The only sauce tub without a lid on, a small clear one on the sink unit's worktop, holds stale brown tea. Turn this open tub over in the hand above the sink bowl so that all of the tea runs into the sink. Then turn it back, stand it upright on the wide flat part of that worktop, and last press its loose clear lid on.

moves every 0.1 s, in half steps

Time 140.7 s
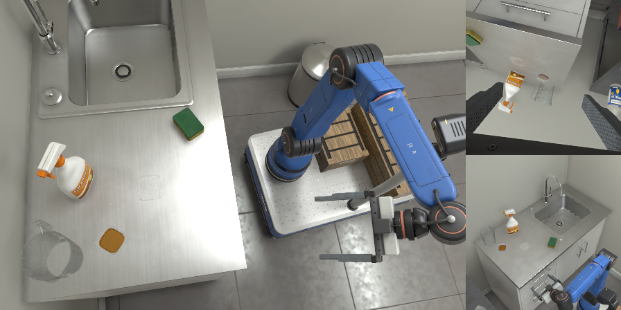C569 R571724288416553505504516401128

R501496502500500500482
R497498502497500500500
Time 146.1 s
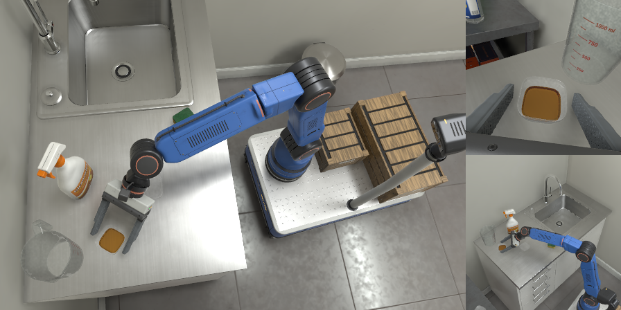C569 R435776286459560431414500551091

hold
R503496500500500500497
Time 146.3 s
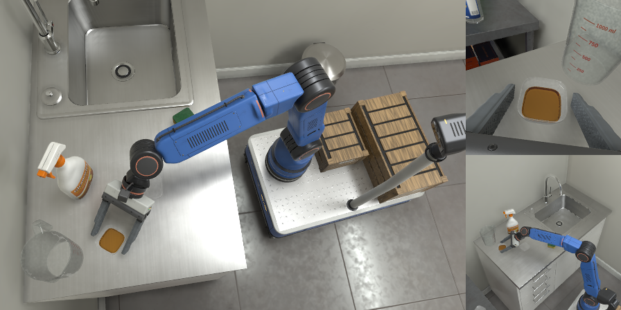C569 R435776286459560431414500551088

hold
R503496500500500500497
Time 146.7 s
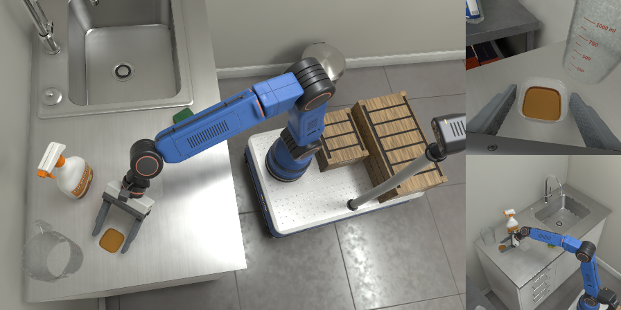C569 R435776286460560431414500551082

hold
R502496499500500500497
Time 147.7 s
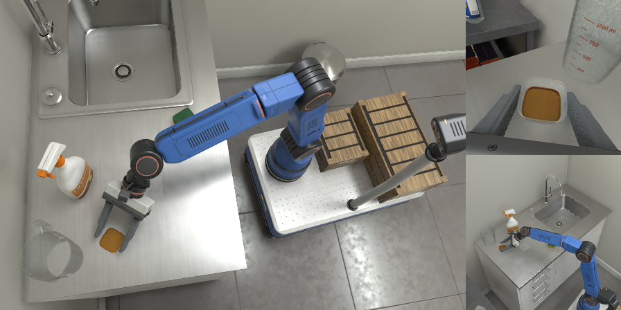C569 R435776286460560431414500551071

hold
R503494500
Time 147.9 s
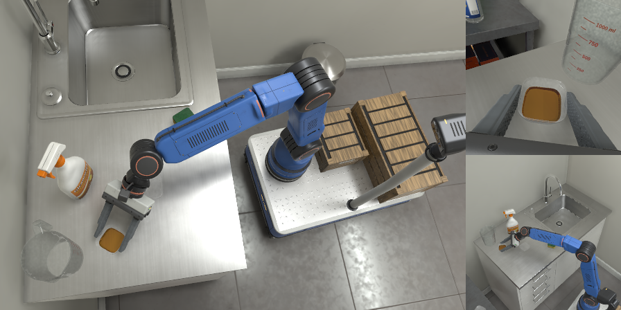C569 R435776286460560431414500551070

R503488500500500500497
R501476504
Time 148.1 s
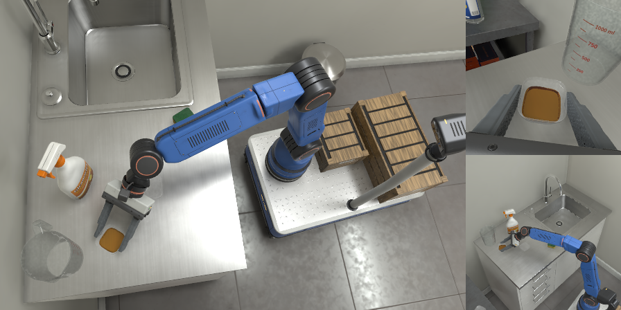C569 R435775286460560431414500551070

R502462509
R501452512
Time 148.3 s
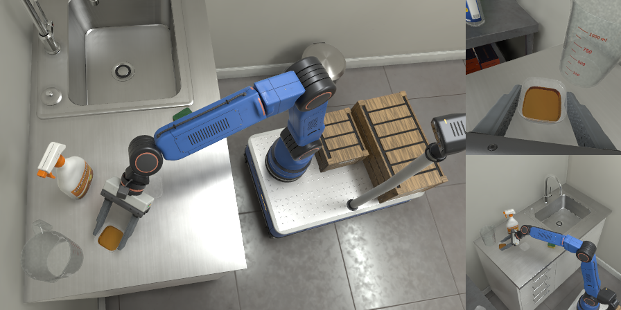C569 R435771287460560431414500551070

R501450512
R501458512
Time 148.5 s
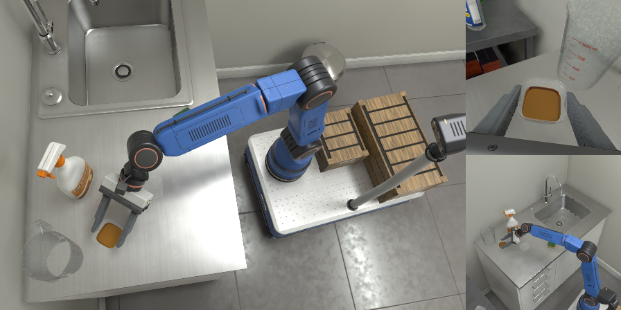C569 R435766289460560431414500551070

R502468509
R501482504
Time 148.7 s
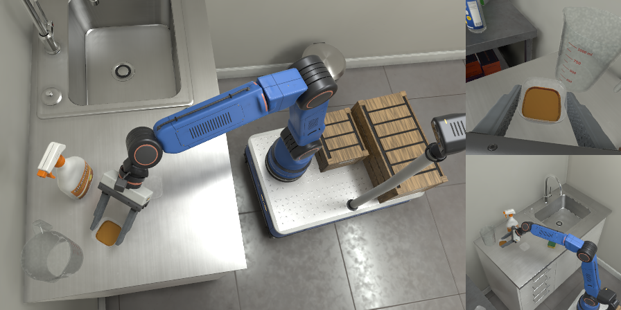C569 R435763290460560431414500551070

hold
hold
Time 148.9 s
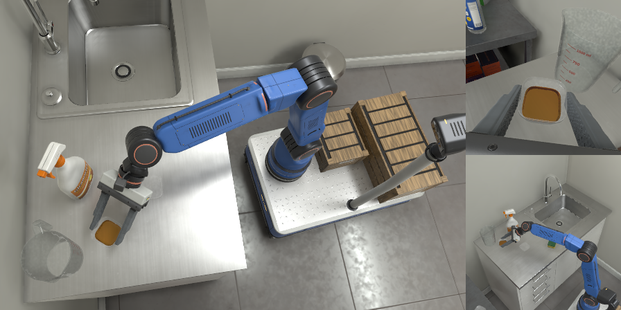C569 R435763290460560431414500551070

R503496500
hold
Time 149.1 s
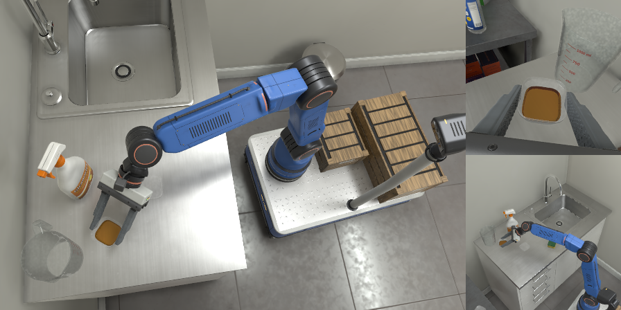C569 R435763290460560431414500551070

hold
R503494508
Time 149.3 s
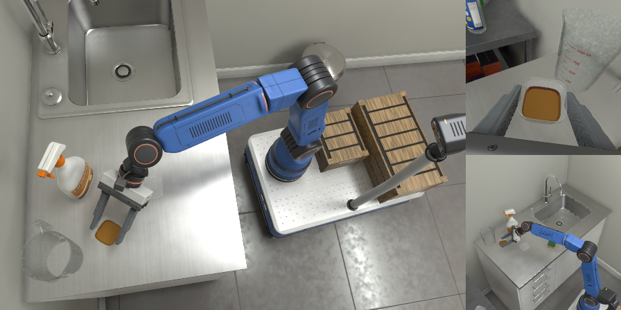C569 R435763290460560431414500551070

R506494521
R510492540
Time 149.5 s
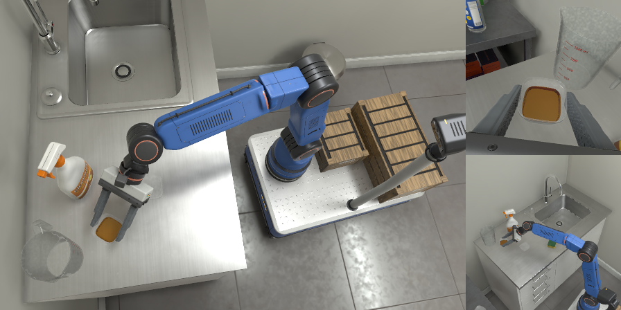C569 R435763293459560431414500551070

R513490558500502500500
R519488581500504500500
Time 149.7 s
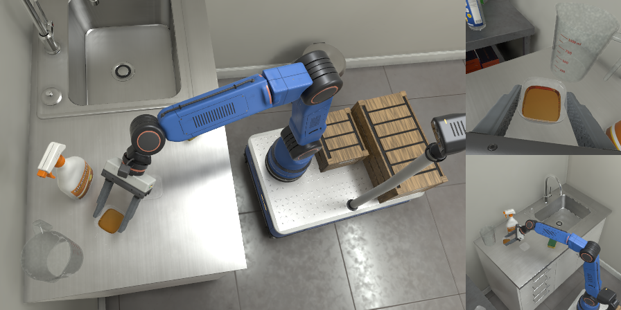C569 R437762300459560431414500552070

R520488596500504500500
R521486604500506500500
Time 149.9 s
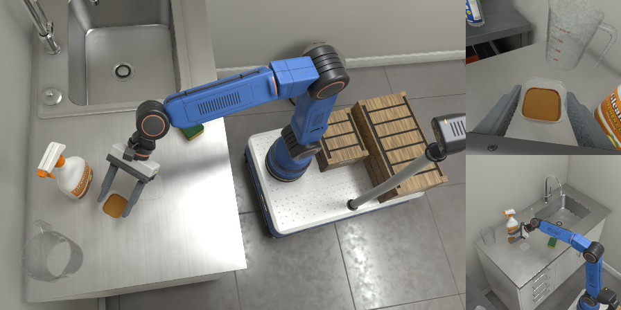C569 R439761311458560432415500553070

R518490607500506500500
R513490610501506502500
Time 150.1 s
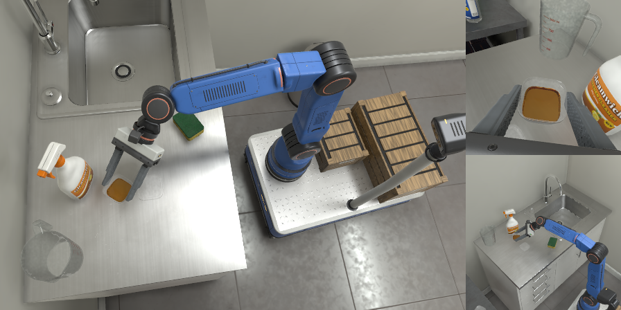C569 R441760323456559433416500555070

R508492610503508500500
R503494610502510499500
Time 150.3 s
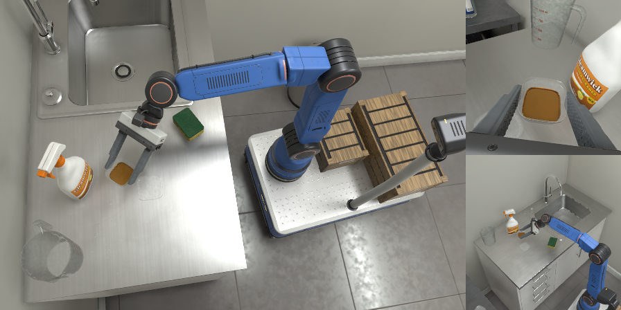C569 R441760334454560434418500557070

R500494610502512499500
R496496611502512499500
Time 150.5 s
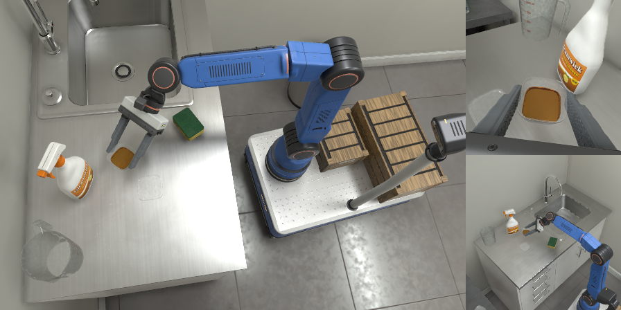C569 R441760347451560436421500561070

R496496611502512499500
R494498612500512500500
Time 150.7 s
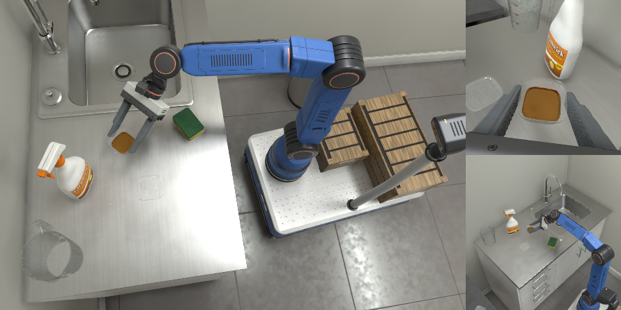C569 R440760359449560438423501564070

R495496609501512502500
R493496610503512500500
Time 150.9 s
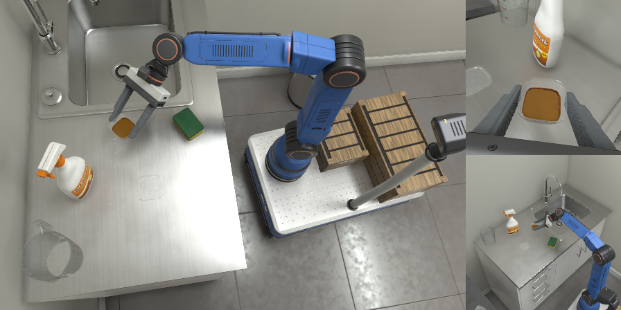C569 R440760371446559440426500567070

R494496612502514499500
R494498612502514499500
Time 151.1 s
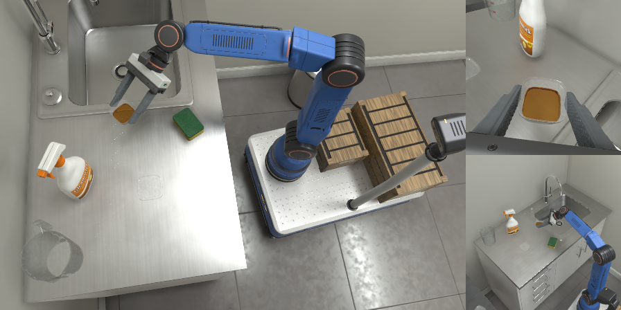C569 R439760383444560443429501571070

R496498611501512502500
R495498609501512502500
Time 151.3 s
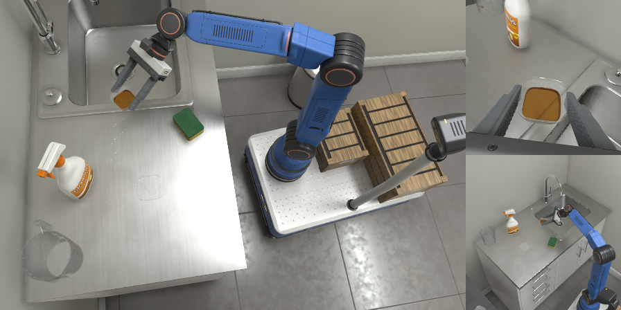C569 R439760395441559445432500573070

R495496609502512499500
R494496605500514497500
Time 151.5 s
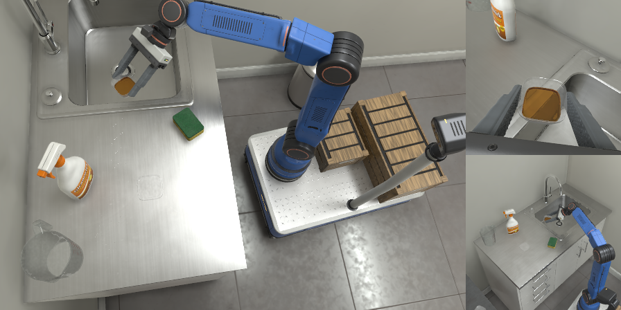C569 R438760407439560448435501576070

R496498598499514496500
R499500581497516490500
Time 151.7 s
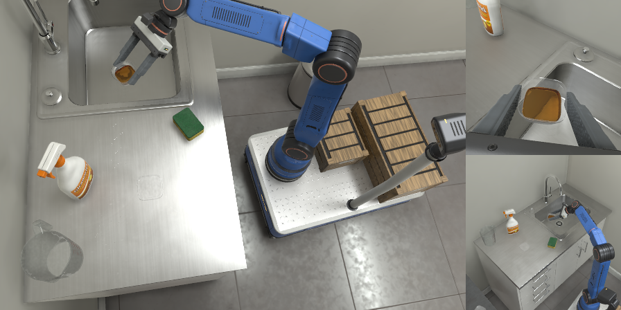C569 R438760417438561451440503580070

R499504566497518482500
R499508548495522476500
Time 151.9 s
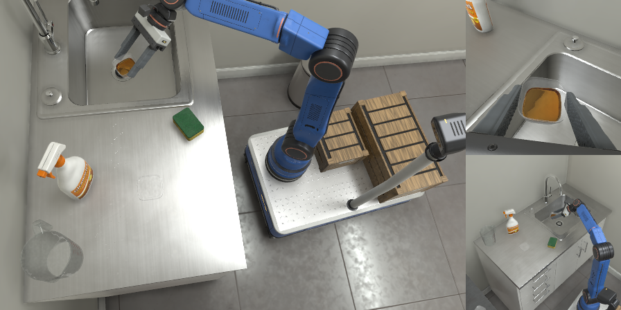C569 R437761424439565454446509584070

R502510536492524473500
R505508526491526472500
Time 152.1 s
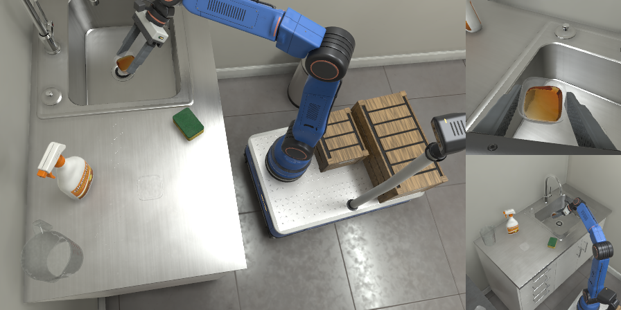C569 R437763428442569457455517588070

R504510522490526470500
R504510519490528470500
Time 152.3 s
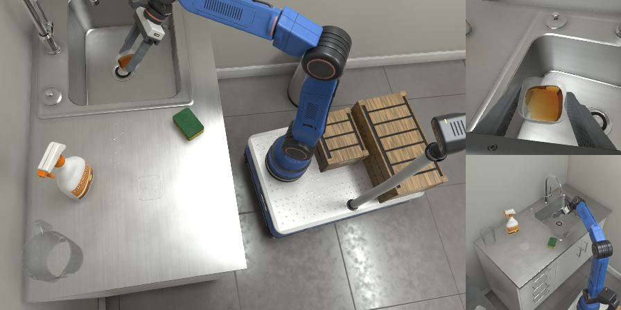C569 R438765430446574460467525591070

R503508518489528473500
R504504512488530477500
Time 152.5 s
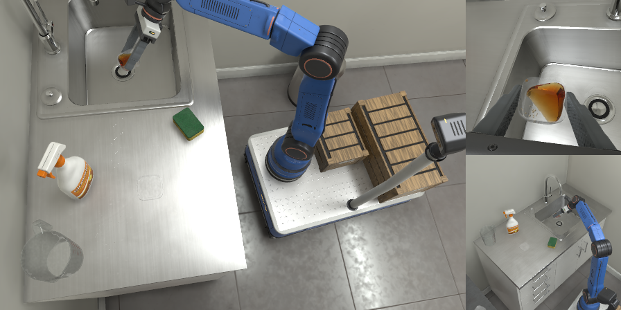C569 R438766432449577462479532593070

R503504510486530478500
R503502508486530481500
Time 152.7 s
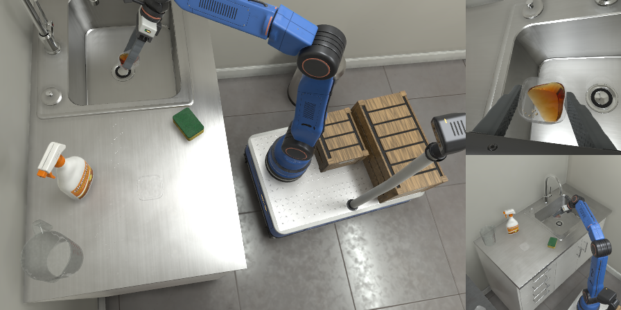C569 R438766433451579463493538592070

R502502506484532482500
R504500505484532482500
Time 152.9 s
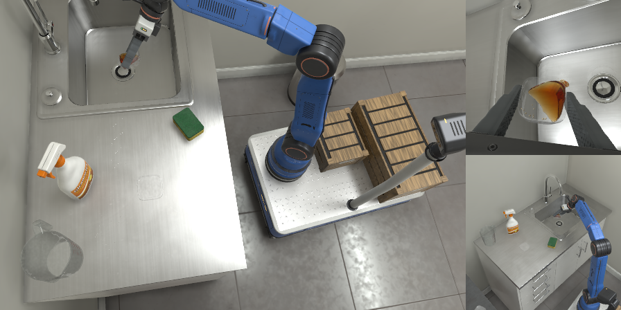C569 R438767434452580464507544590070

R504500505484532482500
R504500505484532485500
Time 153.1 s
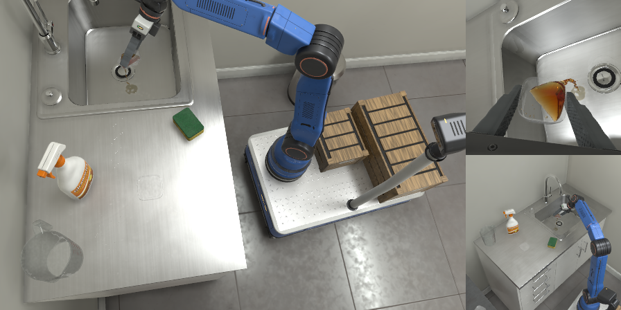C569 R438768434453581465520549585070

R504500505482532486500
R502498503480534487500
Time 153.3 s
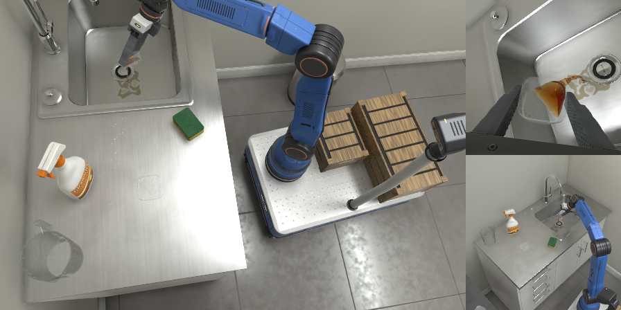C569 R438768435453581465533553578070

R501498502479534488500
R502496499477534490500
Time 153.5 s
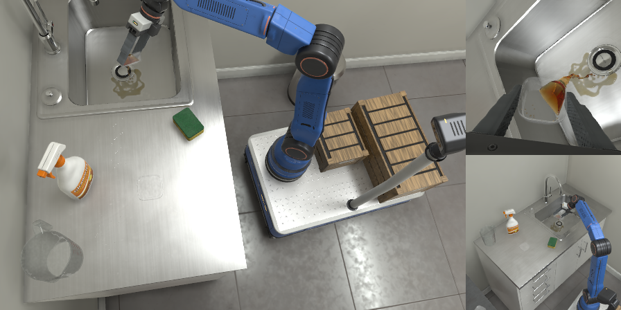C569 R438768435452580464545558568070

R500496497474532492500
R500494497472532493500
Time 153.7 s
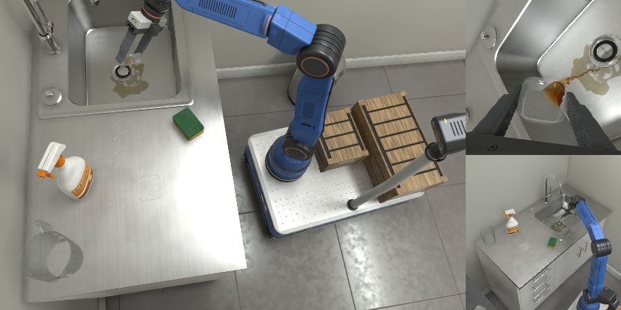C569 R438768435449578462554563556070

R500494497471532492500
R500494497470532493500
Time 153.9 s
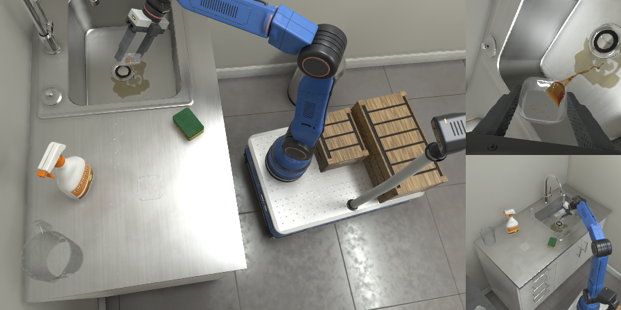C569 R438768435447575460562566542070

R500494497468532494500
R500490497466532495500
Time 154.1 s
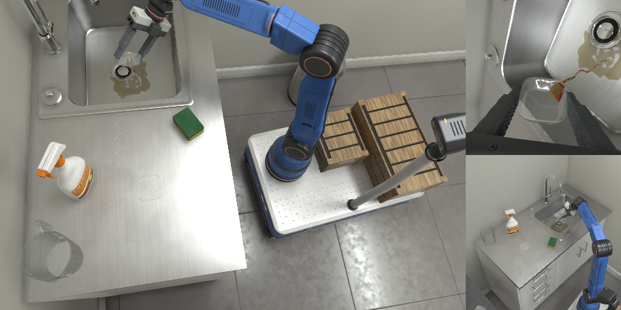C569 R437768435444571458568569525070

R499488496462532496500
R498484497459530499500
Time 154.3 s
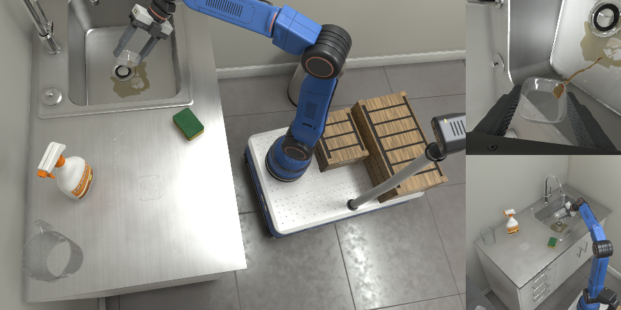C569 R437767434439565455571570507070

R498480497456528501500
R498476494451528502500
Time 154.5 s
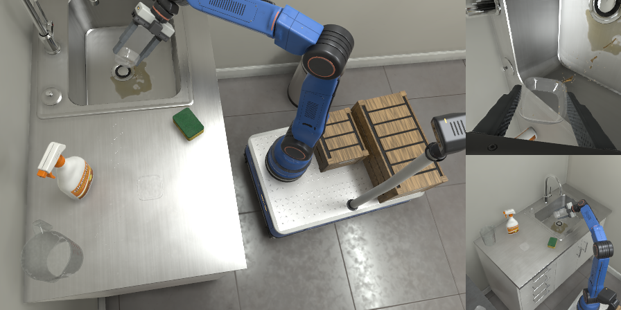C569 R436765434434557451570570487070

R499474496448526501500
R499472496446522505500
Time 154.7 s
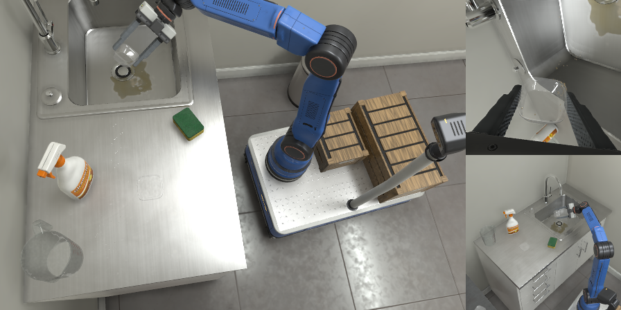C569 R436763434429546447567566467070

R498470497445518507500
R499466496443514508500
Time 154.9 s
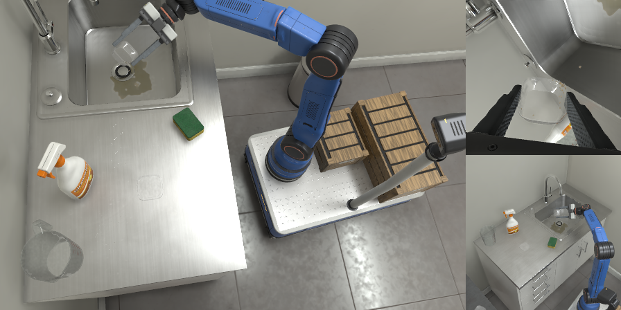C569 R436760433424533443563559450070

R499464496443512508500
R500462497443508508500
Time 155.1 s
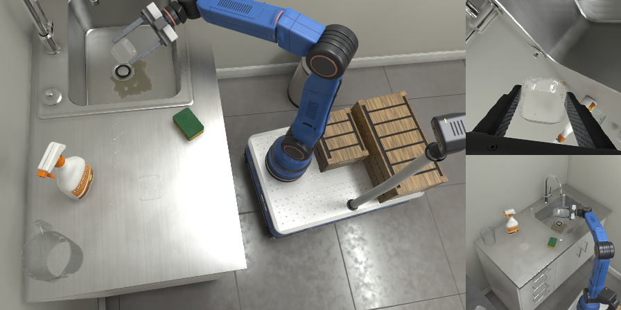C569 R435756433421518441559548436070

R502460499444506509500
R502464499452502509500
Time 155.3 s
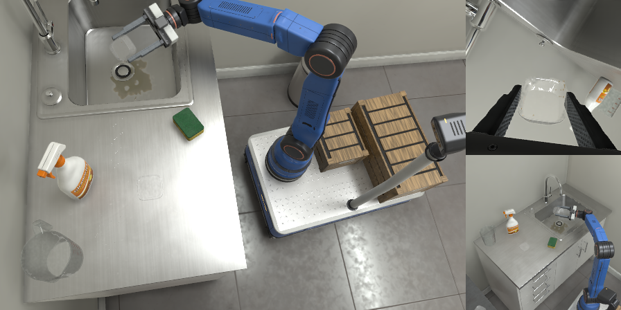C569 R435753433420504441557536426070

R502470499462500509500
R502478499474500505500
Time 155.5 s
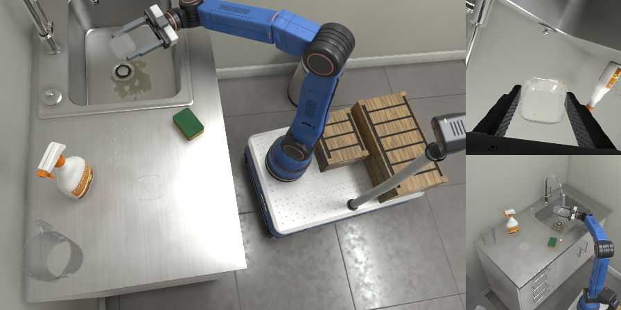C569 R435750433420494441556528422070

R503484498485500504500
R503490498492500503500
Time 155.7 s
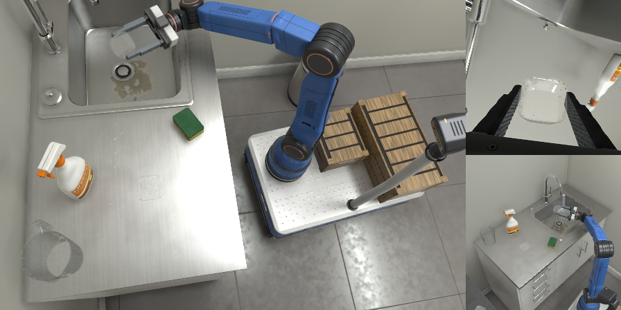C569 R435749433420490441555525421070

hold
hold
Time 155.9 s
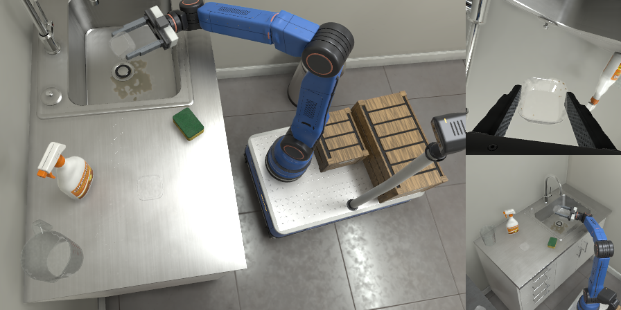C569 R435749433420490441555524420070

hold
R503496498507500502500
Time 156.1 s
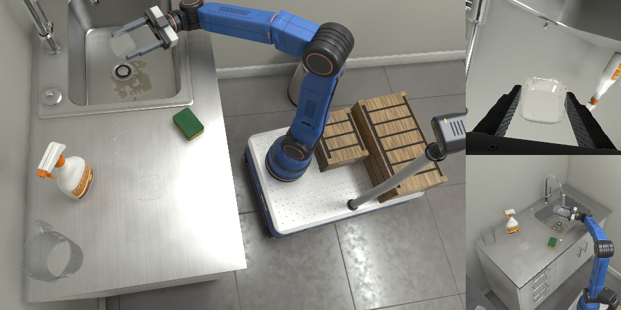C569 R435749433420490441555525421070

R502498496516500505500
R502502493533502510500
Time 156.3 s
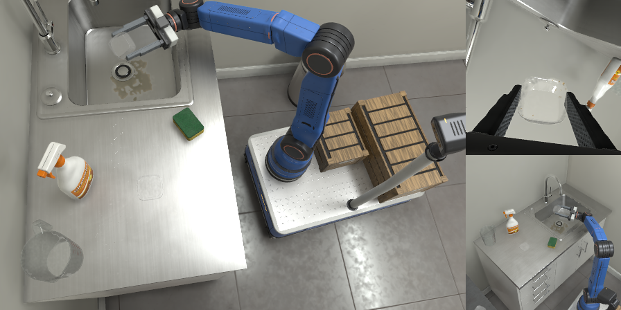C569 R435750433420493440555533423070

R503506490546502515500
R503506490557500519500
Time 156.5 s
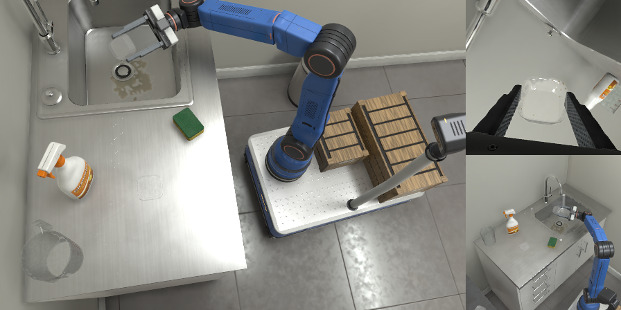C569 R435751432420499440551550430070

R501508492564498519500
R503510490567496519500
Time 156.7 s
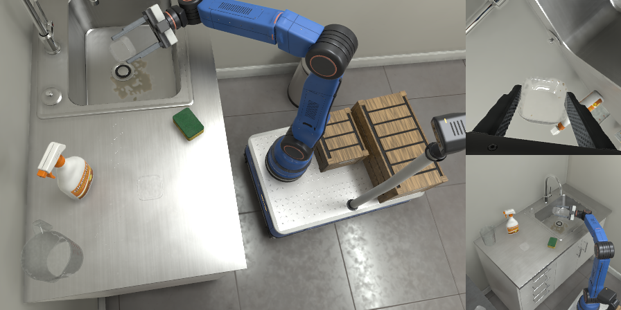C569 R435752431420508440548569446070

R503510490568492521500
R504510492567490522500
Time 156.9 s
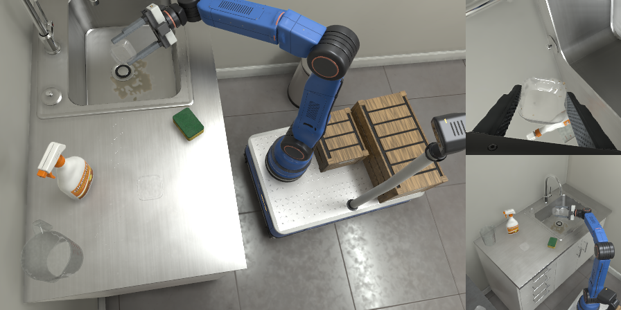C569 R435754430421517441543584467070

R504510492567488522500
R504510489566484521500
